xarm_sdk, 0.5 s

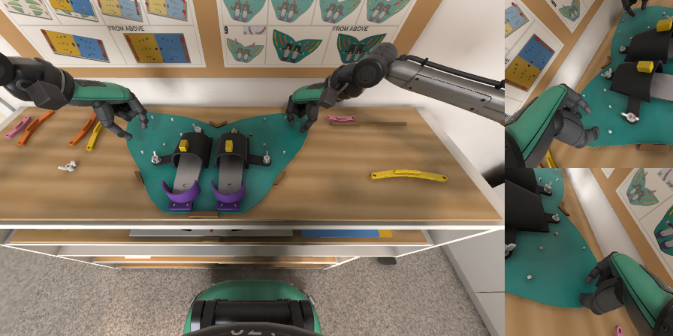R 564 -127 31, 0 0 -100, 72 70 0, 10, tips 15 29 124, 15 65 125, 7 44 74, -10 40 66, -22 39 59. L 496 277 79, 0 0 -100, -83 56 -1, 15, tips 15 -26 124, 15 -68 126, 7 -44 74, -10 -40 66, -22 -39 59. Base. Head 0 43. Camera 172 0 386, 57 0 -82, 0 -100 0
right.set_servo_cartesian([564.4, -127.1, 30.8, 179.8, 0.1, 134.2])
right.set_gripper_position(90)
right.move_thumb(14.8, 29.1, 124.3)
right.move_index(15.0, 64.6, 125.0)
right.move_middle(6.6, 43.9, 74.0)
right.move_ring(-9.7, 40.0, 66.2)
right.move_little(-21.6, 39.4, 59.0)
left.set_servo_cartesian([496.3, 277.1, 79.2, -179.7, -0.1, -124.1])
left.set_gripper_position(131)
left.move_thumb(15.0, -26.2, 124.3)
left.move_index(14.8, -68.3, 125.8)
left.move_middle(6.5, -43.7, 73.9)
left.move_ring(-9.7, -40.2, 65.6)
left.move_little(-21.6, -39.4, 59.3)
base.move(0.0, 0.0, 0.0)
head.move(0.0, 42.8)

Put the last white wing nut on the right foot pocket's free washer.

right.set_servo_cartesian([564.4, -127.0, 28.4, 179.8, 0.0, 134.2])
right.set_gripper_position(94)
right.move_thumb(15.7, 29.0, 124.4)
right.move_index(14.8, 64.9, 125.0)
right.move_middle(6.5, 43.8, 74.0)
right.move_ring(-9.8, 40.3, 66.0)
right.move_little(-21.4, 39.4, 59.1)
left.set_servo_cartesian([465.4, 350.1, 79.6, -179.9, 0.0, -102.5])
left.set_gripper_position(130)
left.move_thumb(14.8, -26.0, 124.3)
left.move_index(14.6, -68.1, 125.8)
left.move_middle(6.3, -43.9, 73.4)
left.move_ring(-9.9, -40.0, 65.7)
left.move_little(-21.1, -39.6, 58.5)
head.move(0.0, 42.7)
